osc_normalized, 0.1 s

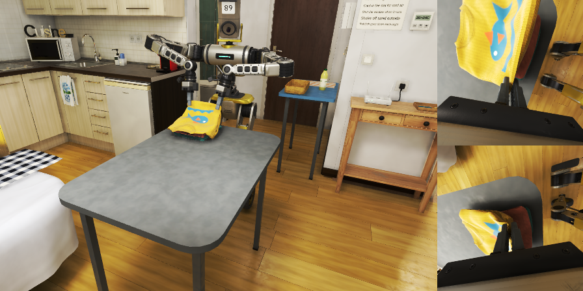R 371 -103 132, 21 8 -97, -98 2 -21, 7. L 372 71 131, 21 -19 -96, -98 -1 -21, 6. Base. Camera 1694 619 545, -84 -34 -41, -39 92 2

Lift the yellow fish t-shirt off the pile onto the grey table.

[0.013, -0.001, 0.032, 0.008, 0.013, 0.000, 0.91, 0.017, 0.002, 0.032, 0.002, 0.020, 0.000, 0.92, 0.000, 0.000, 0.000]
